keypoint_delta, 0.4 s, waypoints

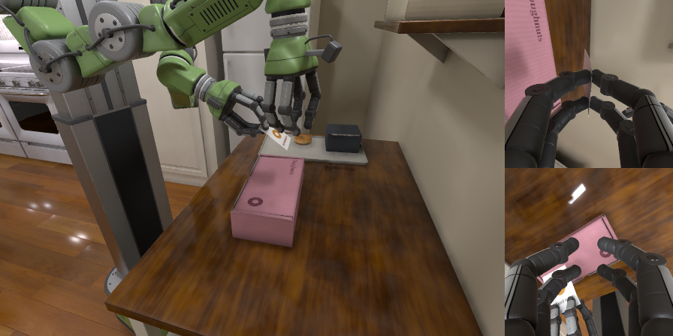R 74 169 464, 10 99 -3, -70 5 -71, 20, tips 19 -18 147, 18 18 146, -18 18 147, -18 -18 146. L 21 215 587, 83 49 -27, 46 -87 -15, 0, tips 19 7 146, 18 -4 145, -18 -6 146, -18 6 147. Base. Camera 444, -1 49 87, 100 3 0

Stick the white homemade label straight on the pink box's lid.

R500471501503499503497500497t500499500i500499500m500500500r500501500 L500471500t500492496i500511494m500514494r500486494 B500500500
